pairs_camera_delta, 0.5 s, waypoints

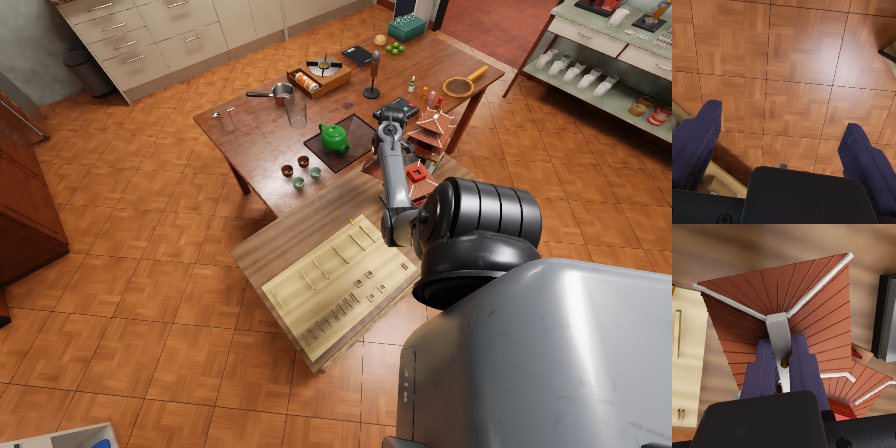R 171 -243 1003, 1 36 93, 44 -84 32, 13. L -245 813 392, 0 50 87, 18 -85 49, 94. Base. Head -80 60. Camera 1812, 0 -50 -87

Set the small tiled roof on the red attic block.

R: position x=+93 y=-2 z=-33 rotation rx=-5.1 ry=+10.3 rz=+23.8 grip=-13 | L: position x=+0 y=+0 z=+0 | base forward=+0 left=+0 turn_left=+0.0 | head pan=+0.1 tilt=+0.0
